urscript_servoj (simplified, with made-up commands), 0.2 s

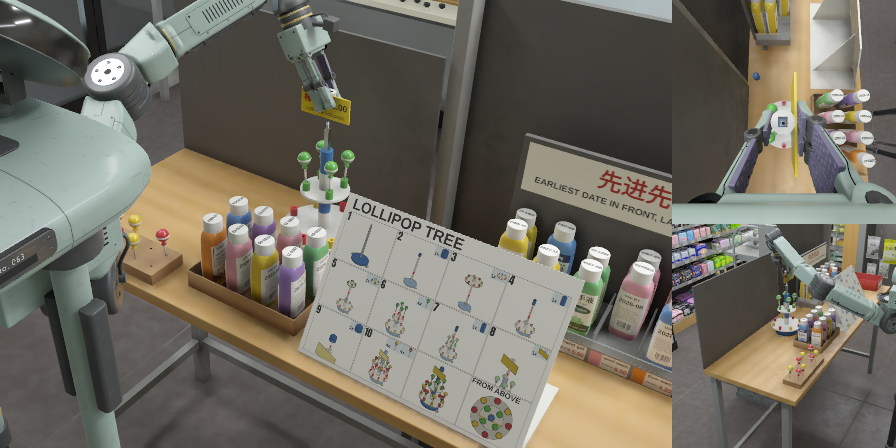R joints -36 116 77 59 46 98 56, 794 -98 347, -3 -49 -87, -100 6 0, 27. Torso joints 619. Base. Camera -383 -745 946, 74 39 -55, 49 -87 4
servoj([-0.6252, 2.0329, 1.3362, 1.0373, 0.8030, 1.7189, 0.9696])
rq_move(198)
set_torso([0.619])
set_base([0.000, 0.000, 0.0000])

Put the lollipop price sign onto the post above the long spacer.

servoj([-0.6294, 2.0285, 1.3365, 1.0464, 0.8043, 1.7138, 0.9694])
rq_move(215)
set_base([0.000, 0.000, -0.0002])
